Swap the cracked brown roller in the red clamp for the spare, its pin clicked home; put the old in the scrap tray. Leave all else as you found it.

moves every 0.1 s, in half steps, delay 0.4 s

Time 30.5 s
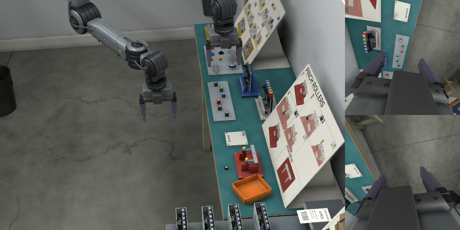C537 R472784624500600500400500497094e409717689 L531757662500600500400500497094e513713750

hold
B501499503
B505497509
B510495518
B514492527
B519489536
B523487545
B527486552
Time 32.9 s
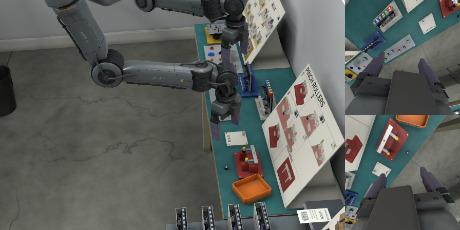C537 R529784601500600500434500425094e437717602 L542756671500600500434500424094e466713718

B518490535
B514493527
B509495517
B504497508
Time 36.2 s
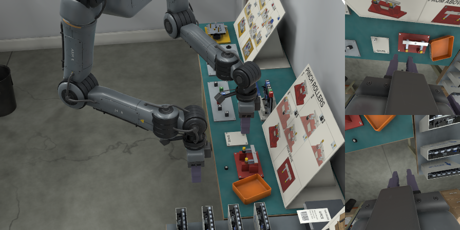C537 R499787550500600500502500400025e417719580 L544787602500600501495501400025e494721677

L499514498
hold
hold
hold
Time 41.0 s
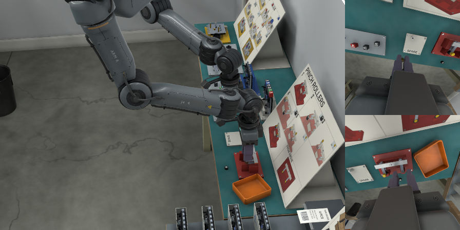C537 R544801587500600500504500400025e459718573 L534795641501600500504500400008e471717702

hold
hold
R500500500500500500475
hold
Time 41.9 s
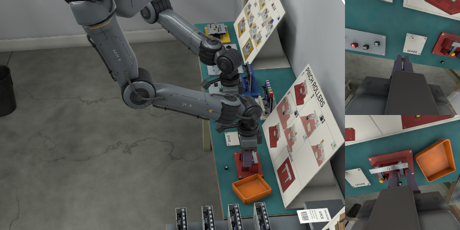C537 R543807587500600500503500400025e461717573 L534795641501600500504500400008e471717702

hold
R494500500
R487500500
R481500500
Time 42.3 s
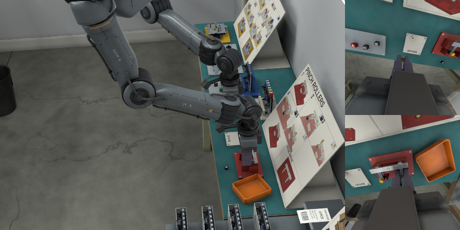C537 R543807587500600500503500400012e461717573 L534795641501600500504500400008e471717702

R479498501
R479486501
R484474495
R494474470
R509480444
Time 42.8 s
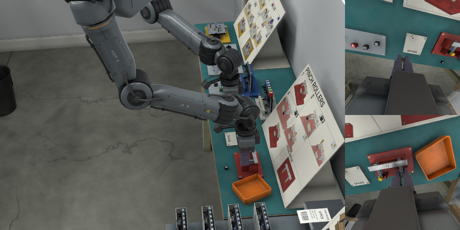C537 R541807587500600500503500400012e459718573 L534795641500600500504500400008e471717702

R522490427
R528496421
R530504425
R525514435
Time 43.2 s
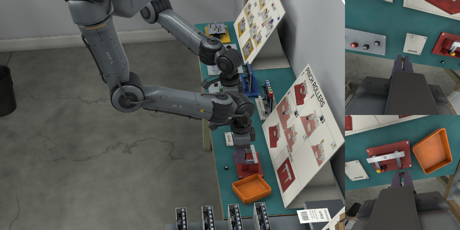C537 R538803585500600500503500400012e453719572 L534795641500600500504500400008e471717702

R516522459
R505526484
R501518497
hold
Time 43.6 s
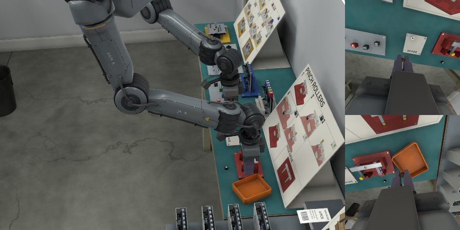C537 R543802568500600500503500400012e458718567 L534795641501600500504500400008e471717702

hold
hold
R498514501
R498528501
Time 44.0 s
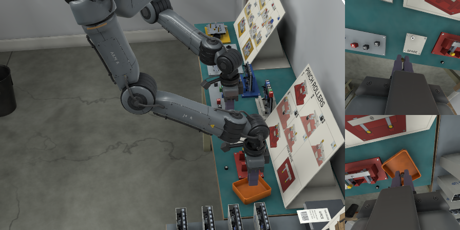C537 R545807562500600500503500400012e463716565 L534795641501600500504500400008e471717702

R501534502
R501534502
R499528503
R500518500500500500513
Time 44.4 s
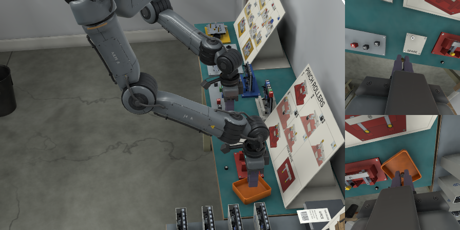C537 R545809562500600500503500400012e463716565 L534795641501600500504500400008e471717702

R500510500
hold
hold
hold
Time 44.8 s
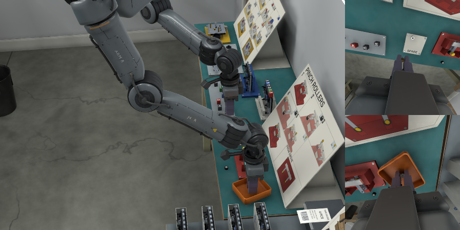C537 R545816563500600500503500400012e467714565 L534795641501600500504500400008e471717702

hold
hold
hold
R500478500
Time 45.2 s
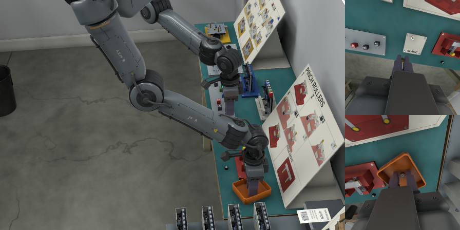C537 R545816563500600500503500400025e469714565 L534795641501600500504500400008e471717702

R500452500
R497430503
R492416513
R475436540
R456468570
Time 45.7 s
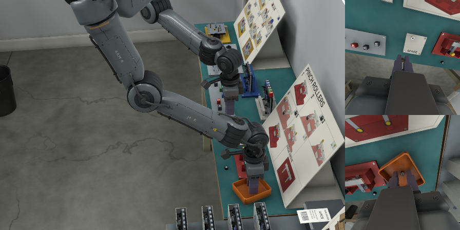C537 R545813563500600500503500400025e467715565 L534795641500600500504500400008e471717702

R445490588
R445500588
R450508582
R455518572
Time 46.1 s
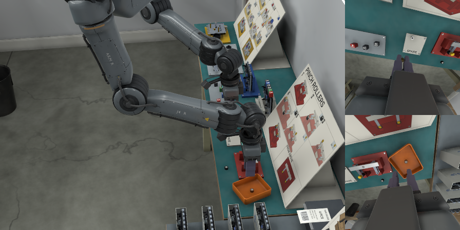C537 R541798569500600500503500400025e456718567 L534795640500600500504500400008e471717702

R472540547
R488558521
R499554504
R500544500
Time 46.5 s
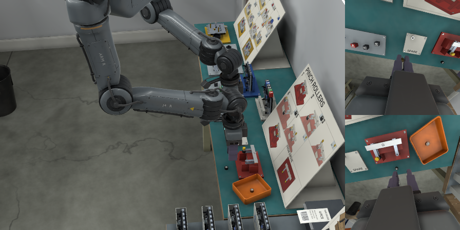C537 R530799587500600500503500400025e445721572 L534795641500600500504500400008e471717702

R500524500
R500508500
hold
hold
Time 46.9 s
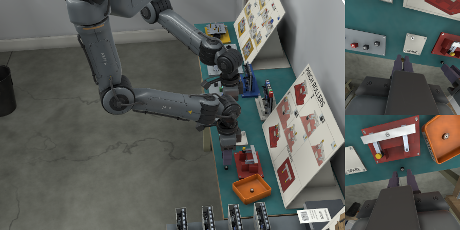C537 R527810592500600500503500400025e446721572 L534795641501600500504500400008e471717702

R498510501501498497500
R498522501e510498492
R498526501500500500500e515498493
R502520499
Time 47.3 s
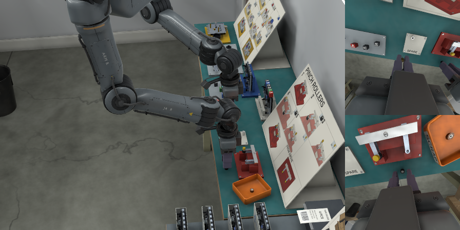C537 R527812592500600500503500400025e447721572 L534795641501600500504500400008e471717702

R500510500
R500504500
hold
R500500500500500500475
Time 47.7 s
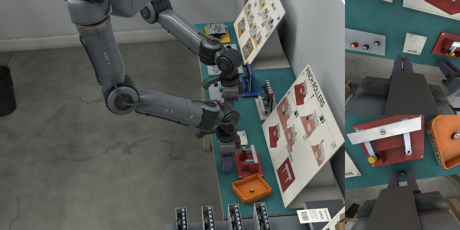C537 R527816592500600500503500400025e449720571 L534795641501600500504500400008e471717702

hold
R500500500
hold
hold
hold
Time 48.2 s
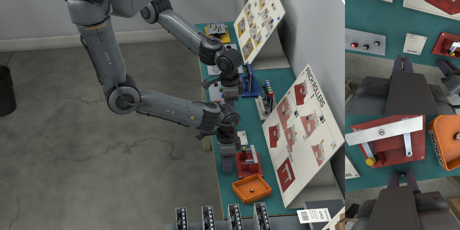C537 R527817592500600500503500400025e450720571 L534795641501600500504500400008e471717702

hold
hold
R500482500
R502460499
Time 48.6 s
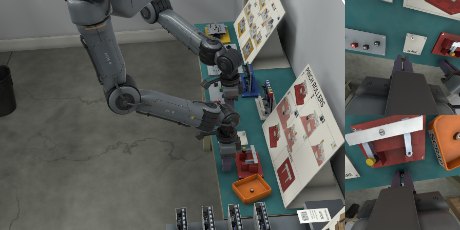C537 R527817592500600500503500400012e450720571 L534795641501600500504500400008e471717702

R507440496
R520430489
R540450480
R555480475
R549504482
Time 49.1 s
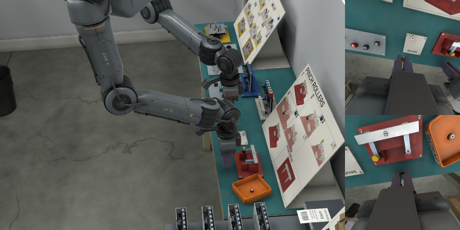C537 R527811592500600500503500400012e447721571 L534795641500600500504500400008e471717702

R532514494
R515512499
hold
hold
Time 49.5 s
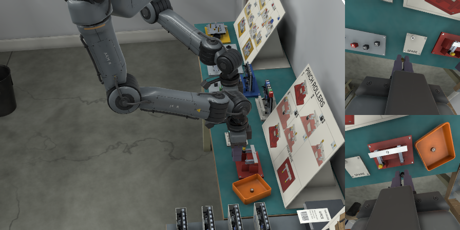C537 R536803587500600500503500400012e451720571 L534795641501600500504500400008e471717702

hold
R500508500
R502514499
R502514499498502501500
R504508499
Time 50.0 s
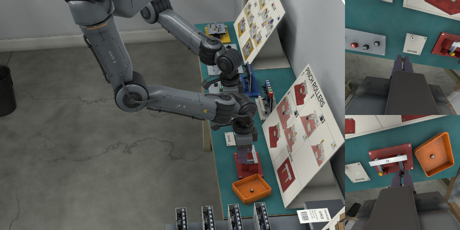C537 R539805587500600500503500400012e456719572 L534795641501600500504500400008e471717702

R506504500500500500500
R509502501
R513502500
R513502500
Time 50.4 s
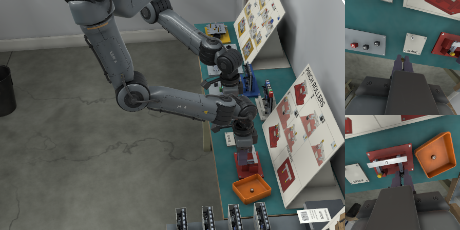C537 R540807587500600500503500400012e457718571 L534795641501600500504500400008e471717702

R515502499
R513500500
R509500501
hold
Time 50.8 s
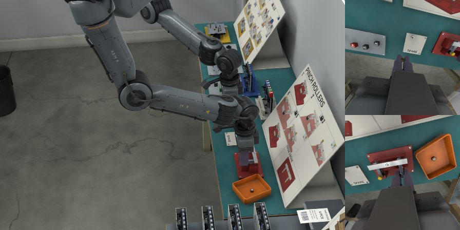C537 R541807587500600500503500400012e459718572 L534795641500600500504500400008e471717702

hold
hold
R500500500500500500513
hold
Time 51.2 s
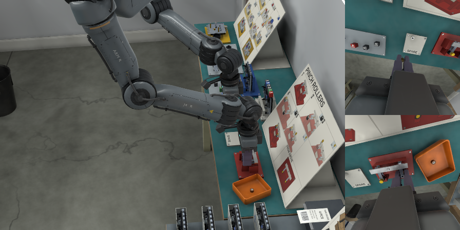C537 R543807587500600500503500400012e462717572 L534795641501600500504500400008e471717702

hold
hold
R500496500 L501500497
R500478500 L503500482
R494458496 L506500462
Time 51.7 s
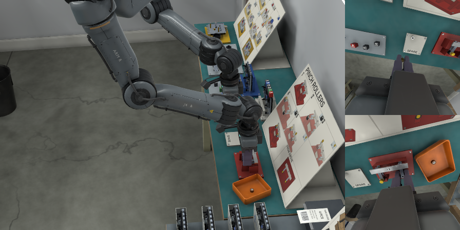C537 R543807587500600500503500400019e462717572 L534795641501600500504500400008e471717702

R473450477 L511498437
R450454458 L513498420
R432468441501500502500 L514498409
R423478433 L516496408
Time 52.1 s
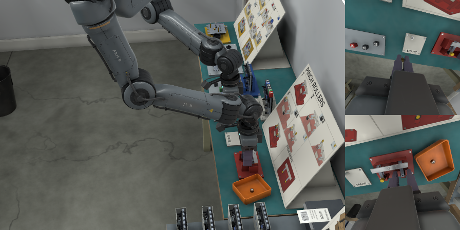C537 R543805587500600500503500400025e461717572 L534795639500600500504500400008e472718701

R418484432 L516496408
R418486432 L516498408
R418486431 L516498408
R420484432 L516498408
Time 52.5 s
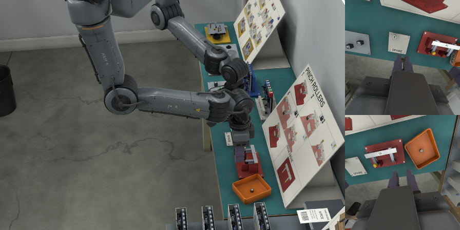C537 R534796579500600500503500400025e447721571 L537795623501600501504501400008e483721692

R421484434 L513502418
R424486437 L511508433
R439490451 L508518460
R458492468 L503526482
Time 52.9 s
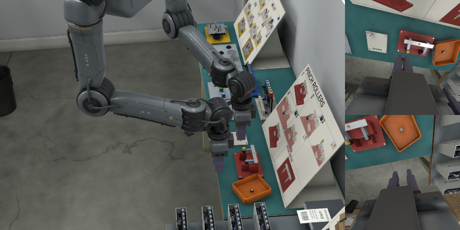C537 R516792564500600500503500400025e429721572 L541795602500600501504501400008e493721677

R480496484 L501518497
R494500496
hold
R500500500
